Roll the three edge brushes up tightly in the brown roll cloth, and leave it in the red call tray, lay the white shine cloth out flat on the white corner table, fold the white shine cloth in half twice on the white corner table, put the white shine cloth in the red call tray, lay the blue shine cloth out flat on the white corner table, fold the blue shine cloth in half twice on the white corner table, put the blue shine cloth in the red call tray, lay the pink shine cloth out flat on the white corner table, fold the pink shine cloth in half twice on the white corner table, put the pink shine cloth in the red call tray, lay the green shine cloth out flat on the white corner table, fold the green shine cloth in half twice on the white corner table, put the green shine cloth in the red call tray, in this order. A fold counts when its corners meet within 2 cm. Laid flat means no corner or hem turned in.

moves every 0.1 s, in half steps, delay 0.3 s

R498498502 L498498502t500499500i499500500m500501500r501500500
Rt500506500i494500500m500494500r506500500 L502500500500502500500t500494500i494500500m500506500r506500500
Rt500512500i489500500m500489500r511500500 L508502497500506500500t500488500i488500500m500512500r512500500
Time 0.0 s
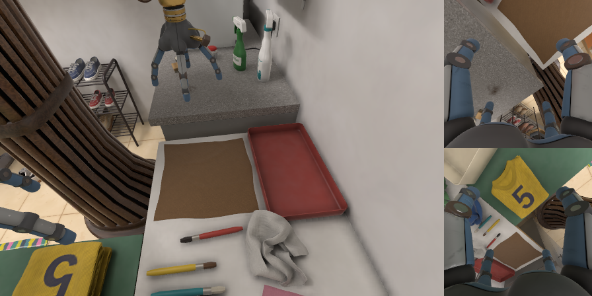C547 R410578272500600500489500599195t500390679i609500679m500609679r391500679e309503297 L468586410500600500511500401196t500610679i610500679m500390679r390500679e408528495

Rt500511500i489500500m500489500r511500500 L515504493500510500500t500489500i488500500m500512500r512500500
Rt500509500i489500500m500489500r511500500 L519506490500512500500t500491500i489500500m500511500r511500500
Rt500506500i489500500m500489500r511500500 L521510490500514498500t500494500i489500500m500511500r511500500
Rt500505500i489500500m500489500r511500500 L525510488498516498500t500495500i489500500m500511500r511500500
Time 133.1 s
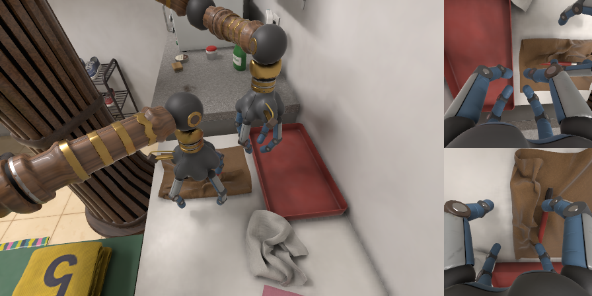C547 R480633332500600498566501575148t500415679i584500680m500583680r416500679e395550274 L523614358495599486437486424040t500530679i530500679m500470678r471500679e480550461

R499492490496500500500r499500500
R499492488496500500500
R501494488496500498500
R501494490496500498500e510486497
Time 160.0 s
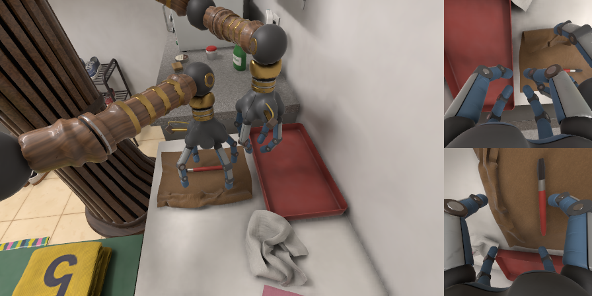C547 R488631346504595470579515559165t500408679i592500679m499592679r408500679e415550291 L523614358495599486437486424040t500530679i530500679m500470678r471500679e480550461

R500526502e503508510
R498520500
R496516500
Ri501501501
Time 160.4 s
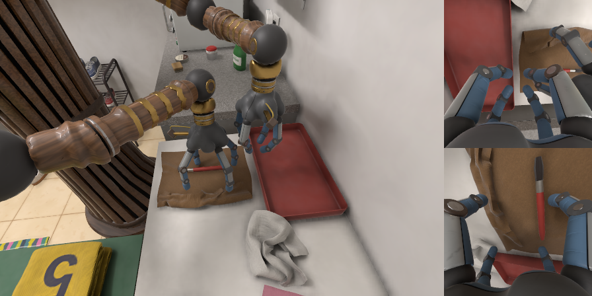C547 R488637346504595470579516559165t500408679i592500679m499592679r408500679e415552292 L523614358495599486437486424040t500530679i530500679m500470678r471500679e480550461

R494512496i503502501
R490512497494502496500i504502501
R484512497i505502501
R482512497i506501501
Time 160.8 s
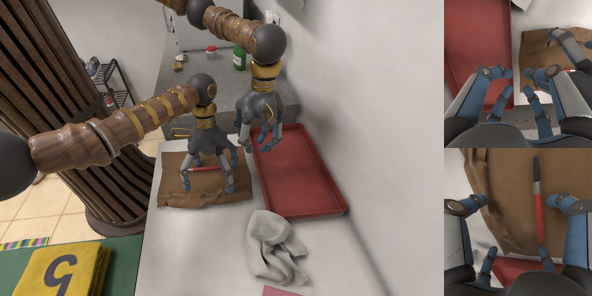C547 R488638347502596472579515560165t500408679i589499678m499592679r408500679e415552292 L523614358495599486437486424040t500530679i530500679m500470678r471500679e480550461

R480512498i509499500
R480512498i511497500
R480512498i514495500
R482512497i515495499
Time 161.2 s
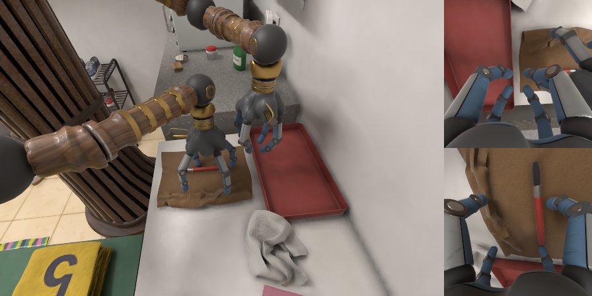C547 R485638346502596473580515558165t500408679i585505679m499592679r408500679e413553290 L523614358495599486437486424040t500530679i530500679m500470678r471500679e480550461

R484514497i516494499
R488514499i516493498
Ri517492498
Ri517491498
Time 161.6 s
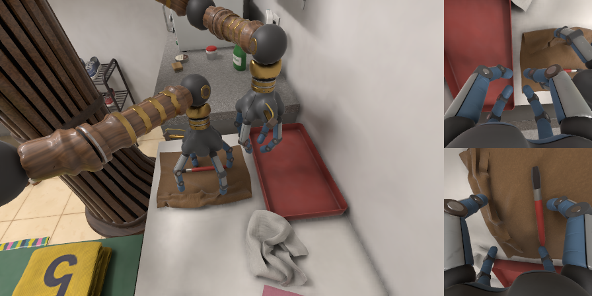C547 R483638346502596473580514558165t500408679i586505680m499592679r408500679e411554289 L523614358495599486437486424040t500530679i530500679m500470678r471500679e480550461

Ri517492498
Ri517493497
hold
hold
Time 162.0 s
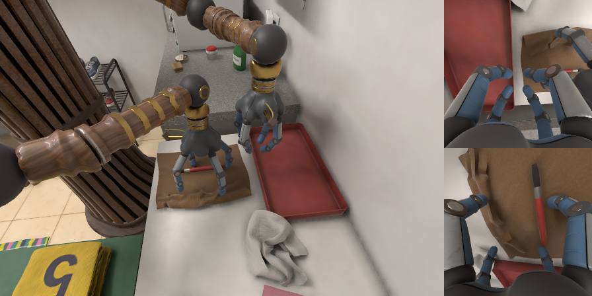C547 R482638346502596474580514558165t500408679i590501679m499592679r408500679e411554289 L523614358495599486437486424040t500530679i530500679m500470678r471500679e480550461

hold
Ri511499498
hold
Ri509501499
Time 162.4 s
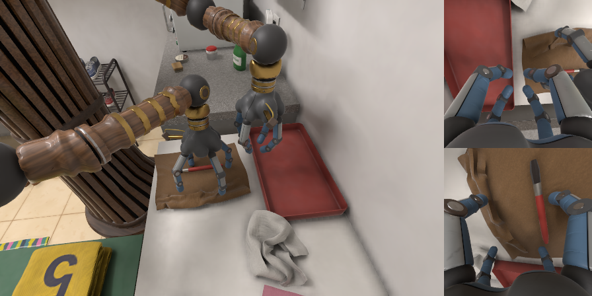C547 R482638346502596473580515558165t500408679i595497678m499592679r408500679e411554289 L523614358495599486437486424040t500530679i530500679m500470678r471500679e480550461

Ri508501499
Ri507502500
Ri506502500
R494512500492498495500i506502500
R496510500i505503500
R498506500490496497500i505503500
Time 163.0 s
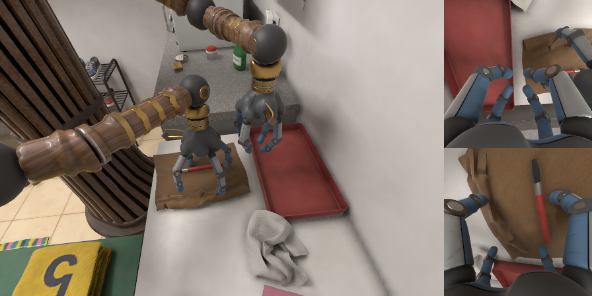C547 R482638346501596473579515559165t500408679i596497678m499592679r408500679e411554289 L523614358495599486437486424040t500530679i530500679m500470678r471500679e480550461

R500502500490494499500i504504500
R502496502490494501500i503503500
R502492502490494501500i502502500
R502490502492496501500i500501500
R500488502494496500500i497500500
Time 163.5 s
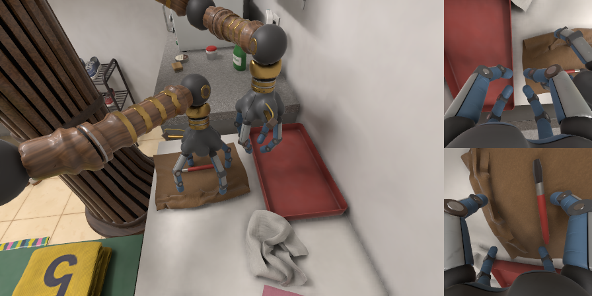C547 R482637346500596471577518561165t500408679i598501679m499592679r408500679e413553290 L523614358495599486437486424040t500530679i530500679m500470678r471500679e480550461

R500490502496496502500i495499500
Ri495499500
hold
hold
